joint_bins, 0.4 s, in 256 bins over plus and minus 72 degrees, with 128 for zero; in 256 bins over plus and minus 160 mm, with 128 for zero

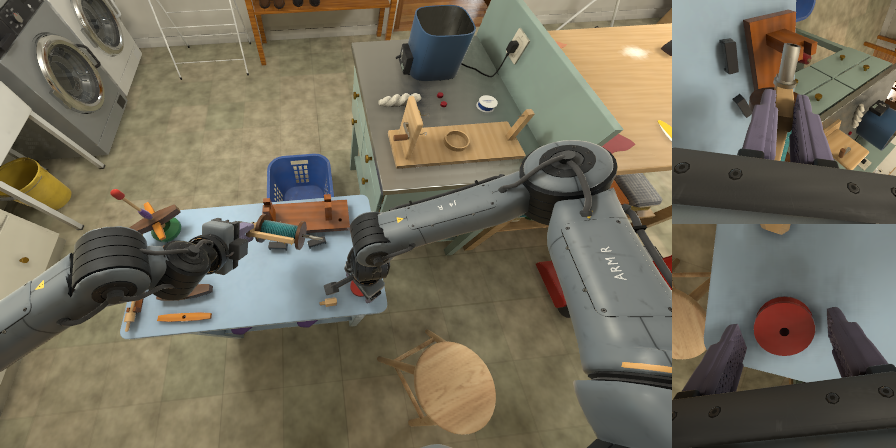R joints 86 26 -117 113 -64 -14 -119, 359 -115 846, 0 0 -100, 92 39 0, 76. L joints 70 53 -76 126 -61 -37 34, 499 132 1023, 58 -29 -76, 70 -30 65, 17. Torso joints 692. Base. Camera 220 -14 1564, 42 -10 -90, -22 -97 0

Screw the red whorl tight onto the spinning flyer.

126 128 127 126 130 127 126 206 128 128 128 128 128 128 128 1 128 128 128 128
